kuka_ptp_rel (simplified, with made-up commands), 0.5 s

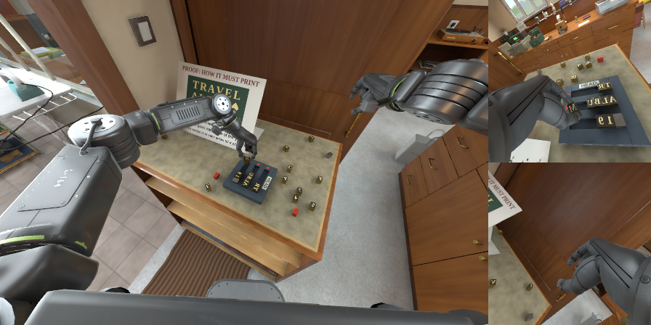R joints 125 72 -110 127 48 -60 68, 541 -267 313, 47 0 -88, 88 0 47, 19, tips 12 17 104, 12 61 105, 6 36 63, -9 34 55, -18 32 50. L joints 86 22 -96 68 127 -67 -50, 526 10 98, -27 1 -96, 2 100 0, 8, tips 13 -25 104, 13 -54 105, 5 -38 53, -8 -36 47, -18 -35 43. Torso joints 733. Base. Camera 132 2 539, 64 3 -76, 5 -100 0

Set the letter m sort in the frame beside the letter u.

L: PTP_REL {A1 -0.20, A2 -10.50, A3 -3.68, A4 -12.63, A5 4.23, A6 -10.87, A7 -17.81}
L: GRIP(0.0)
